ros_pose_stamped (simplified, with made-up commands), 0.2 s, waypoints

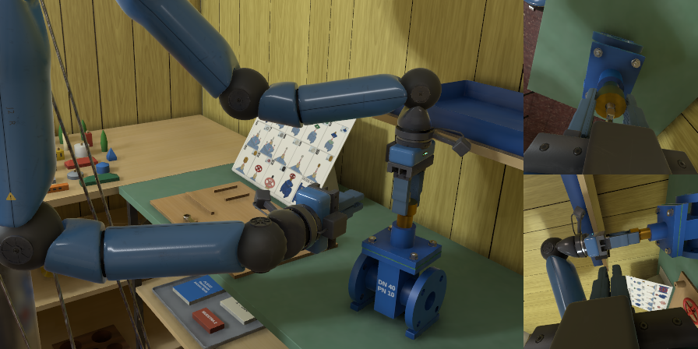R 521 -16 1091, 68 73 0, 0 0 -100, 7. L 645 118 1029, 0 0 -100, 62 79 0, 40. Base. Camera 373 -938 1497, 0 93 -37, 100 1 2
right_pose: {position: {x: 0.5209, y: -0.0158, z: 1.0912}, orientation: {x: -0.658, y: 0.257, z: -0.260, w: 0.658}}
right_gripper: {position: 0.0070}
left_pose: {position: {x: 0.6449, y: 0.1179, z: 1.0294}, orientation: {x: 0.327, y: 0.945, z: 0.002, w: 0.001}}
left_gripper: {position: 0.0403}
base: {forward: 0.0000, left: 0.0000, turn_left: 0.000}

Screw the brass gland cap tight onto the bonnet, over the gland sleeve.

right_pose: {position: {x: 0.5207, y: -0.0157, z: 1.0911}, orientation: {x: -0.658, y: 0.257, z: -0.260, w: 0.658}}
right_gripper: {position: 0.0085}
left_pose: {position: {x: 0.6442, y: 0.1181, z: 1.0270}, orientation: {x: 0.327, y: 0.945, z: 0.002, w: 0.001}}
left_gripper: {position: 0.0353}
